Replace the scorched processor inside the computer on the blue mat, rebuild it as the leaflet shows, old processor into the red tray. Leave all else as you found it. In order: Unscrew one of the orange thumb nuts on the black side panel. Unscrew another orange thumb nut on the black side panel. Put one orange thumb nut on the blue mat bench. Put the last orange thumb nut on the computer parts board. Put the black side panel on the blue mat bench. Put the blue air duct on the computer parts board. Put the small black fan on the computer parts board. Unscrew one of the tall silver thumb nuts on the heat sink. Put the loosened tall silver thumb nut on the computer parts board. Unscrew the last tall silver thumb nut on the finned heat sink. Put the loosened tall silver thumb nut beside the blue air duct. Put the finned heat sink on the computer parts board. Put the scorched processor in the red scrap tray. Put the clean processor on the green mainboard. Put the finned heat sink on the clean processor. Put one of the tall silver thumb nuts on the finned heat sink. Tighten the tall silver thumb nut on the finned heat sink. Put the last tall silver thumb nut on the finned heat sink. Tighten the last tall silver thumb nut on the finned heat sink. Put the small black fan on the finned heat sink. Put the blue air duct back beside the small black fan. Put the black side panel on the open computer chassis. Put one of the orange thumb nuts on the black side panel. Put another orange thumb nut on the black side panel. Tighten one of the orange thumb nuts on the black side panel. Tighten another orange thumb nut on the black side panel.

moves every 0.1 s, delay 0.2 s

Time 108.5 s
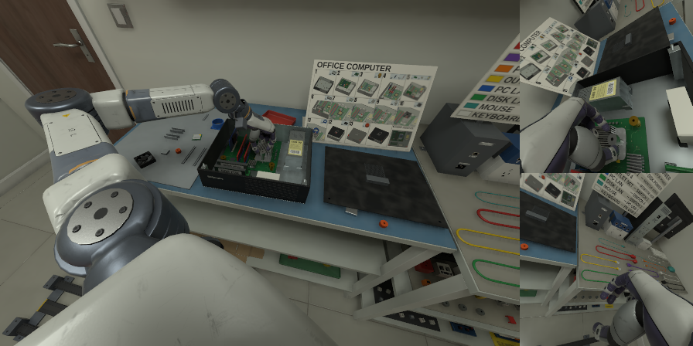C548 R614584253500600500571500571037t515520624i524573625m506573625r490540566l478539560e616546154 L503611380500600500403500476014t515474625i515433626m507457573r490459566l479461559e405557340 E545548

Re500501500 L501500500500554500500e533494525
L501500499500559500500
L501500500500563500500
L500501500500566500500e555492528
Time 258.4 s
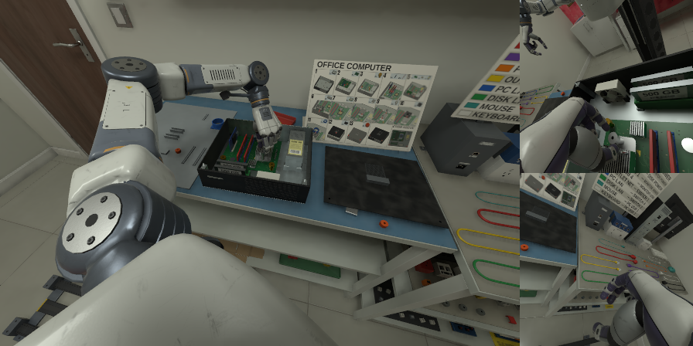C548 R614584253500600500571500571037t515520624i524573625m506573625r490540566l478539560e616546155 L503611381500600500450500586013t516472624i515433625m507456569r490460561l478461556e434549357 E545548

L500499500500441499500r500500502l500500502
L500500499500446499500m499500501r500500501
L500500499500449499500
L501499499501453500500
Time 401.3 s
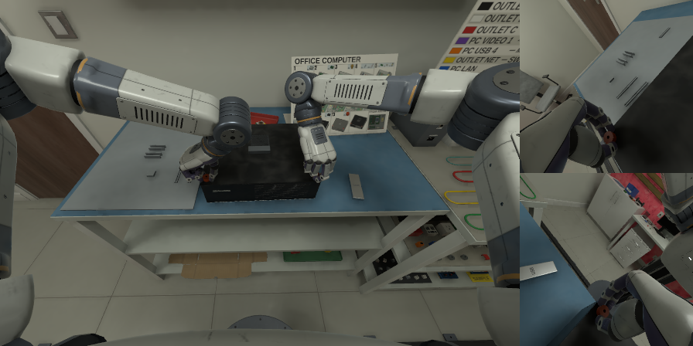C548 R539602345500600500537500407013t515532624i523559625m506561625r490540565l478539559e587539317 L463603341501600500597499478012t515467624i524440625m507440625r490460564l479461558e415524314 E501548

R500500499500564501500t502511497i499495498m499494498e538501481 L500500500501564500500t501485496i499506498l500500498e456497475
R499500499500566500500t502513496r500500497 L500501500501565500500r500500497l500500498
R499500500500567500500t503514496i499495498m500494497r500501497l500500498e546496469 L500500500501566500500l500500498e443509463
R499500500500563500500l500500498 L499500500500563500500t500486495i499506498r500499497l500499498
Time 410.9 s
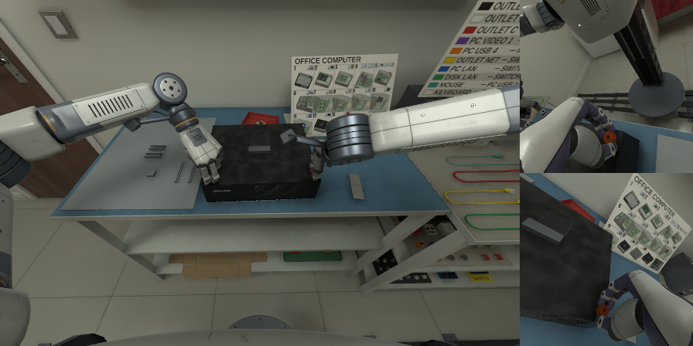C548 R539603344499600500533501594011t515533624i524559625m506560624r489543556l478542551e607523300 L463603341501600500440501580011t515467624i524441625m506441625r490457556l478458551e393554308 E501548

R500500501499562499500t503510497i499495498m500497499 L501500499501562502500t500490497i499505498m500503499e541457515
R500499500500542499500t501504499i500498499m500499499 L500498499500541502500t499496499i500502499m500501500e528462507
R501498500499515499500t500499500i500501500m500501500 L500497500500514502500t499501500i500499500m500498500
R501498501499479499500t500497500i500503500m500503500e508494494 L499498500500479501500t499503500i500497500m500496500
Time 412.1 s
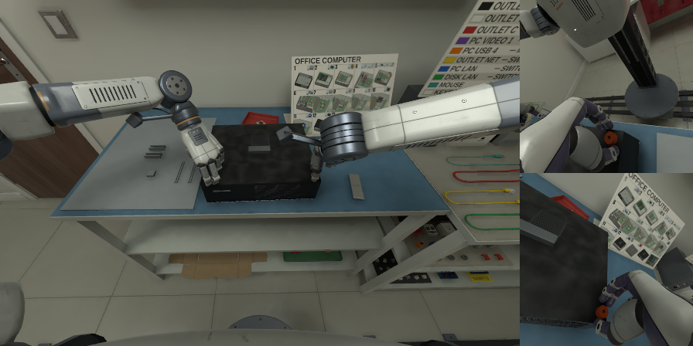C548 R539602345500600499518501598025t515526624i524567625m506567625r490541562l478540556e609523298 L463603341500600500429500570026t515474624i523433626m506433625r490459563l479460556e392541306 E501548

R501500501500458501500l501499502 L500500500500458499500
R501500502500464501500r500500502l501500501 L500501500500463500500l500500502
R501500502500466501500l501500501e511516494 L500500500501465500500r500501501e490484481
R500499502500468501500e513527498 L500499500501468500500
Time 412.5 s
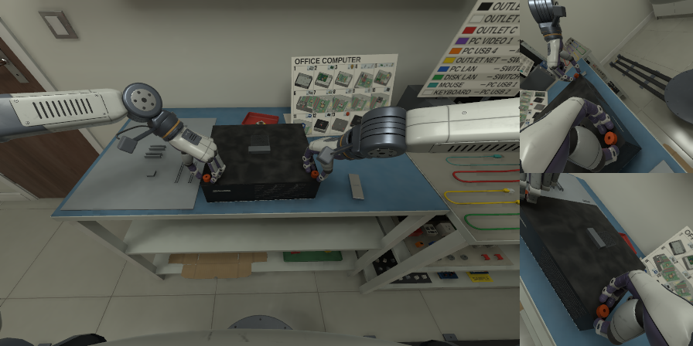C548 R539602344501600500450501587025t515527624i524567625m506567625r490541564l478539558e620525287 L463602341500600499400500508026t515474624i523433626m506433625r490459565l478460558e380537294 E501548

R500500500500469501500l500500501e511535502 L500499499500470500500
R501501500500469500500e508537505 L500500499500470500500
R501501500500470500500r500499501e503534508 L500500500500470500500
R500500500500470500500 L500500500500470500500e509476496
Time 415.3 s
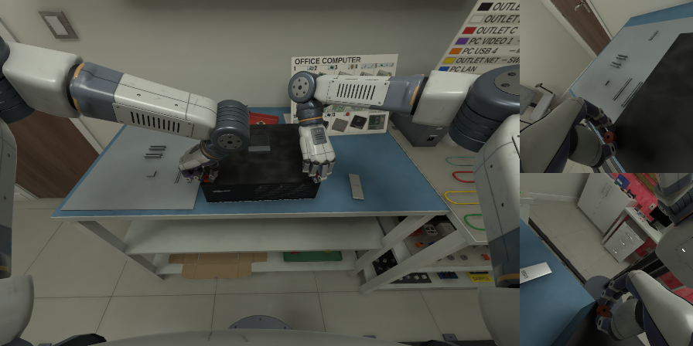C548 R539603345500600500519500402012t515533624i524560625m506559626r490540565l478539559e589540316 L463603341500600499592499460012t515467624i524441626m506440625r490460564l479460558e412525313 E501548

R500500500500566500500e546496470 L500500500500565500500t501486496i498508498m499505498r500500497l500500498e444508463
R500500500500564501500m500493497r500500497 L500500499500564500500r500500497l500500498
R501500500501560501500r500501497l500500498e542492464 L500500499501560500500i498508497l500499498e452515459
R501500500501556501500 L499500500501555499500i498509497r500499497l500499498e463510463
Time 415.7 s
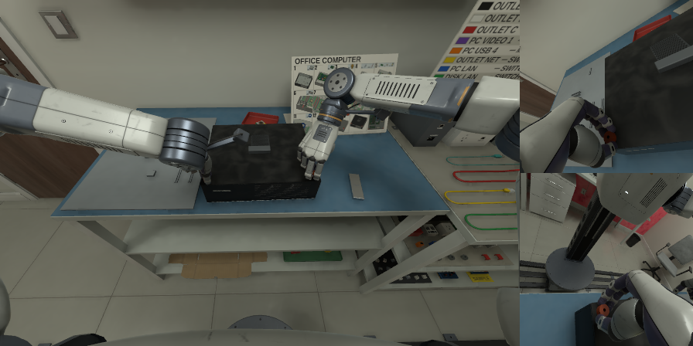C548 R539603345502600500437501422011t515533624i524559625m506559625r490540561l479540555e604540308 L463603341500600499529499404011t515467624i524441626m506441625r490460561l479460555e394525302 E501548

R500499500501547501500r500501497l500500498 L499500500500547499500m500506498l500499498
R500500500501540501500 L500500500500540499500e486501482
R500500500501535501500 L500501500499535499500r499499499l500499498
R500499500501533501500t501508498i499496499m500495498r500501499l500501499e506479482 L500500501500533499500e493510495
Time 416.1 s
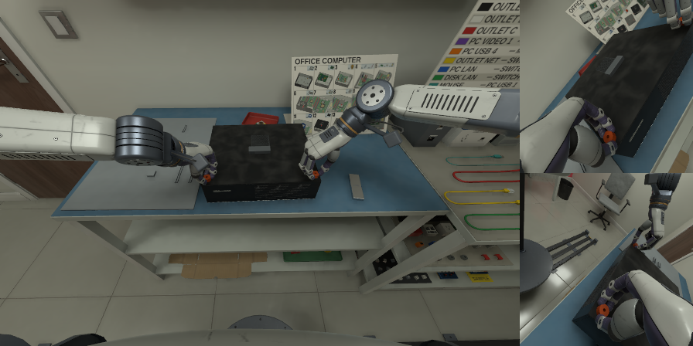C548 R539603345501600500401501487011t515533624i524559625m506559625r490541558l479540553e618536295 L463603341499600500455500411011t515466624i524440626m506440625r490459557l478459553e379529288 E501548

R500500500500530501500 L500500501500529499500e491521498
R500500500500527500500r500501499l500501499 L500500500501527499500i499509497r500498499e493526501
R500500500500524500500r500501499l500501499 L500500500500525500500t501489497i499507498m501504498e495527504
R500500500500524500500 L500500500500525500500t500491497m501503498e497527506
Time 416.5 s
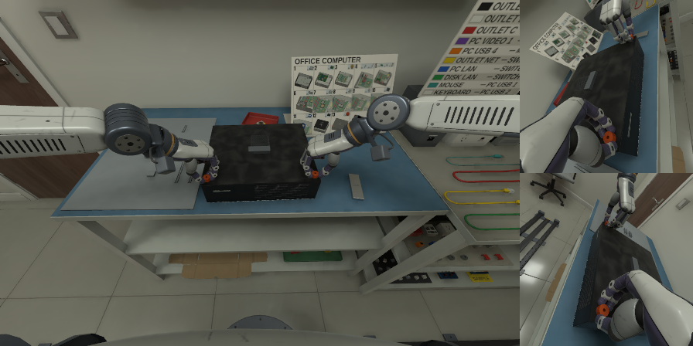C548 R539603345500600500405500531011t515533624i524559625m506559625r490542557l478541552e621529288 L463603341500600500421500439011t515466624i523441626m506441625r490459556l478458551e376533285 E501548

R500500500500524500500e480463497 L500500500500524500500e500526508
R500500500500525499500e484474498 L500500500500524500500t501489497m500504498e502523509
R500500500500525499500e493489499 L500500500500525500500t501490497e505523511
R501500500500525500500t501510497e501503501 L500500500500525500500
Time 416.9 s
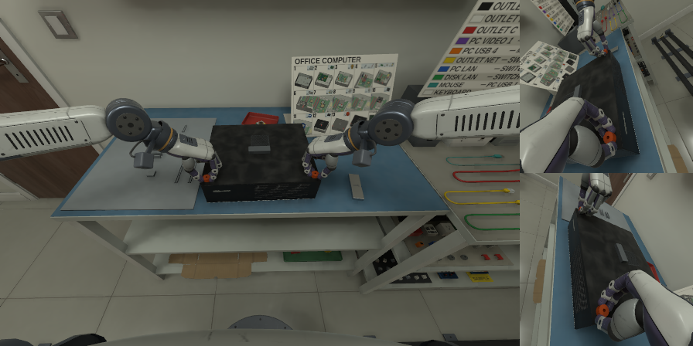C548 R539603345500600500420500560011t515532624i524559625m506558625r490542556l478542551e616516286 L463603341501600500405501468011t514467624i524441626m506440625r490457556l478458551e374543287 E501548

R500500500500524500500t501512497e508513503 L500500500501525500500
R500500500500525500500t501509497i499497499r499501500e509520506 L500500500501525500500
R500501500500532500500e507527512 L500500500500531501500
R500500500501545500500e497527523 L500501500500544501500
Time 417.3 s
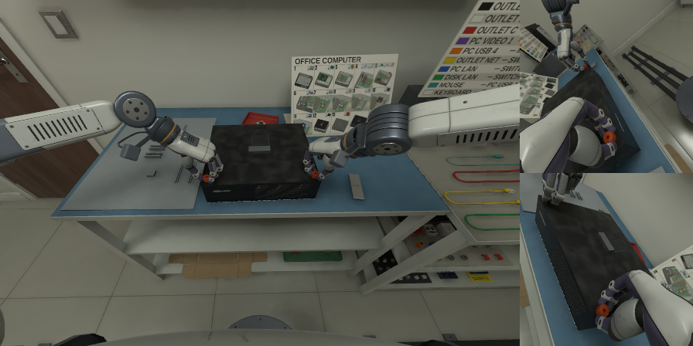C548 R539603345501600500444501583011t515533624i524559625m506559625r490542556l478542551e615515286 L463603341501600500400501502011t514467624i524441626m506440625r490457556l478458551e377550292 E501548

R500500501501556500500t501509498i499496499 L500501500500556501500
R500500501501562500500t501511497i499495498 L500501500500562500500
R500500501500564500500t501513496i499494498m500494497e446489539 L500501500500564500500t502489496e545499535
R500500500500566500500 L500501500500566500500t502487496i499507497m500505498
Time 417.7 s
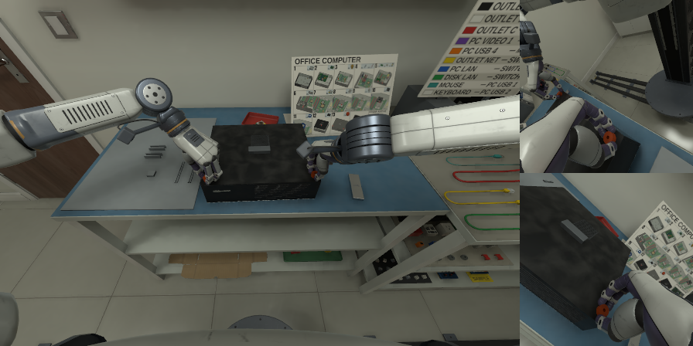C548 R539603345500600500497500600011t515533624i523560625m506559625r490543556l478542551e613524294 L463603341500600500416500555011t514467624i524441626m506440625r490457556l478458551e385552302 E501548

R501500500500567499500t502514496e445496531 L500500500501566501500t502485496i499508497e545484528
R500500500500566499500i499496499e450498524 L501501500501565501500e543466521
R500499500499557499500t502509498i499498499m500496499 L500500500501556502500t501491498i499504499m500503499e536461512
R500498500499534500500t500501500i500499500m500499500 L500498500500534502500t500499499i499501500m500501500
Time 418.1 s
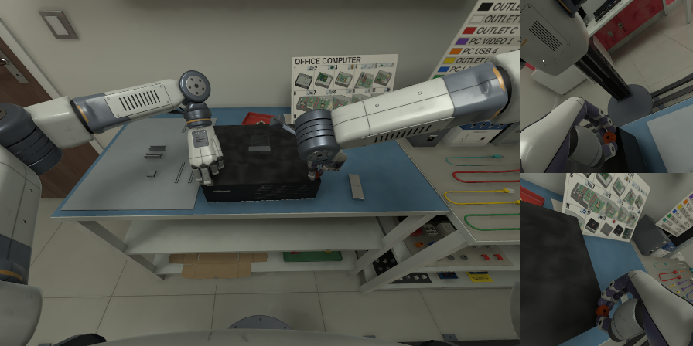C548 R539603345500600501575500566011t514532624i523558625m506558625r489543556l478542551e594522308 L463603341502600500488500599011t515467624i524442625m506441624r490457556l478458551e403551314 E501548

R501498500499503500500t500498500i500501500m500501500 L499498500500503501500t499502500i499498500m500498500e504491500
R500498500500470500500t500496500i500504500m500504500e514491490 L499499500500470500500t499504500i499497500m500496500e487498494
R500499500500447500500t501495500i500506500m500507500r500499501l500499501 L499499499501447500500t499506500i500492500m500493500r500501501l500501501
R500499499500437500500t501495499i500506500m500508499r500500503e542494475 L500500499500436500500i500492499m500493500r500501502l501503503e462503482
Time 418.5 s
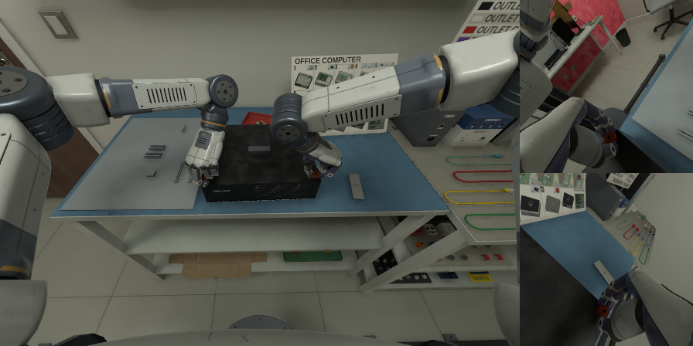C548 R539603345500600500597500524013t513531624i524559625m506559626r489543556l478542551e584522312 L463603341500600499536500593013t516469624i524440626m506440625r490457556l478458551e412540318 E501548

R501500499499435500500t501498500m500505500r500499504l501498505 L500500500500435500500t500502500i500494499m500496500r500502506l500501504
R500500500499434500500m500501500r501497505l501499503e555507465 L500500501500434500500i500499500r500501504l501502504e455498469
R500501499500436500500r500498506l501499506 L500500500500436500500i500501500r500501507l500501505
R500500499500439501500i500501500r500500503e548514462 L499499500500439499500l500500503e458494463
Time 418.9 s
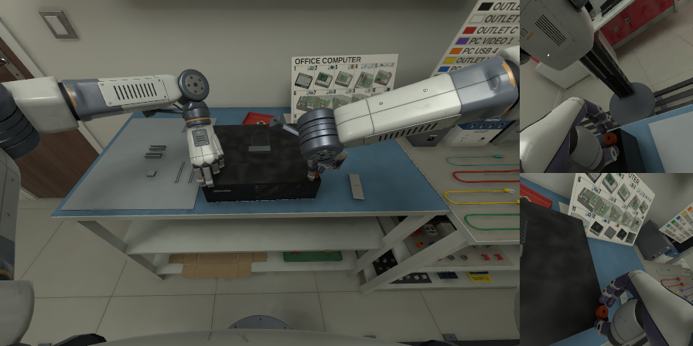C548 R539602345501600500553500585026t515526624i524565625m506567625r490543559l478541552e599520304 L463603341500600500460500592026t515474624i524432625m506433625r490458558l478460553e399541311 E501548

R501500499500444501500r500501503l500499504e536508466 L499499499500444499500r500501504l500500503
R501499501500452501500r500500502l500500502 L500499500501452499500r500500502
R500500500500460501500e513500484 L500500500501459499500
R500500501500465501500 L500500500501465499500l501500501
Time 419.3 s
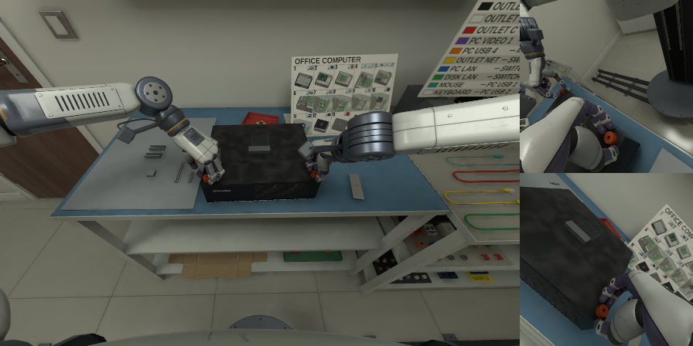C548 R539603345501600500474501597025t515526624i524566625m506567625r490541564l478539558e617524290 L463603341499600500406500533025t515473624i524433625m507433625r490460565l478460558e384539298 E501548

R500500502500467501500e511518495 L500500500500467499500e491484483
R500499502500468501500e515534499 L500500499500469499500
R501500500500469501500e514542502 L501500500500469500500
R501500500500469500500e509538505 L501500500500469500500
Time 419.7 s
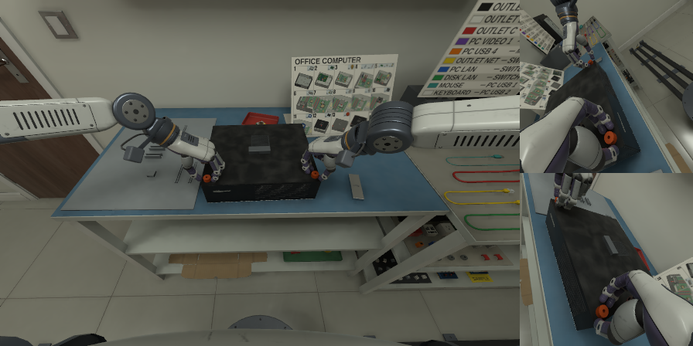C548 R539603345501600500430501571025t515526624i524567625m506567625r490541565l478539559e622526286 L463603341500600500402500482025t515473624i524433625m507433625r490459566l479461559e378535289 E501548

R501501500500469500500e503536509 L500500500500470500500e508472494
R500500500500469500500e499533512 L500500499500470500500e505484496
R500500500500469500500e495531513 L500500499499470500500e500501500
R500500501500469500500e491526516 L500500500499469500500e497513504
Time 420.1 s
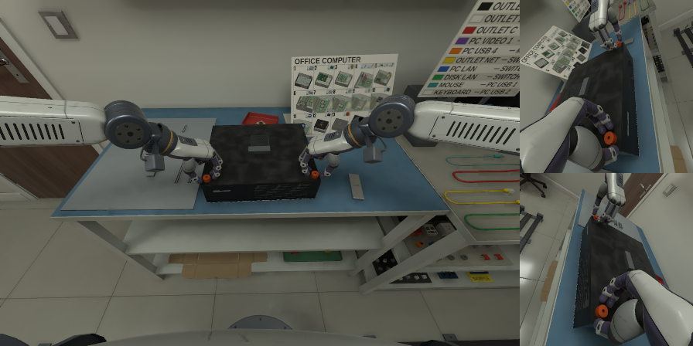C548 R539602345501600500407501536025t515526624i524567625m506567625r490541566l478539559e625541288 L463603341500600500417500444025t515473624i524433625m507433625r490459566l479461559e379524285 E501548

R500501501500470500500 L499500501500469500500e496520508
R500501501500465500500 L500500501500464500500e500524515
R500501500500455499500 L500500501500454500500e510525526
R499501500500444499500 L501500501500444500500
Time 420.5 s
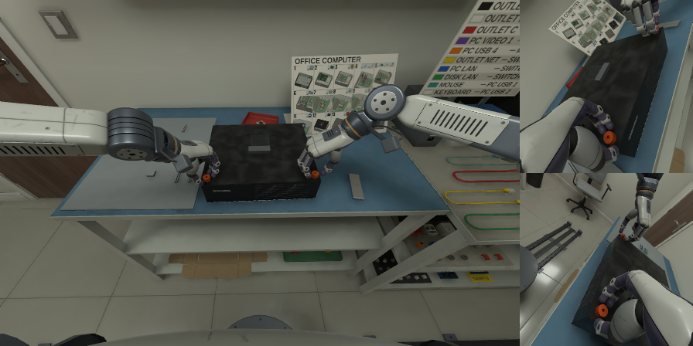C548 R539602345500600500400500495025t515526624i524567625m506567625r490541566l478539559e622551293 L463603341500600499447500415025t515473624i524433625m507433625r490459566l479461559e379527286 E501548

R499500501499438500500 L501500501500438500500
R500500501499436500500e453497536 L501500501500436501500e555489546
R501500500500435499500 L500501500499434501500e560484541
R500500500501434499500e454479526 L500500499499434501500
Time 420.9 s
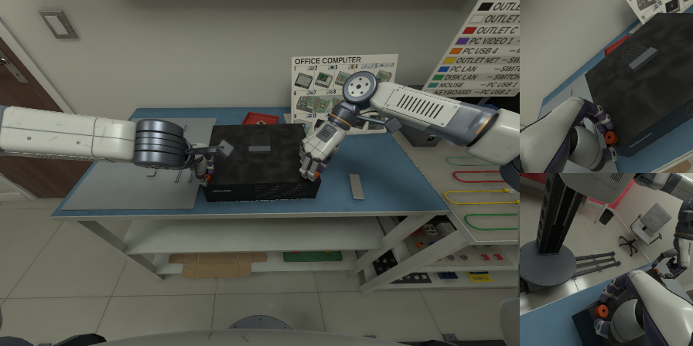C548 R539603345500600501426500432025t515526624i524567625m506567625r490541566l478539559e610554306 L463603341501600500513500401025t515473624i524433625m507433625r490459566l479461559e387533299 E501548

R499500500500434499500e454464520 L500500499499434501500e554489526
R499500501500441498500t500505500i500497501m500495500e459453512 L500501499499441501500t500494500i500505500m500504501e546485517
R500500501500464498500 L500501500499463501500
R502501500t500505500i500496500m500495500 Lm500504500
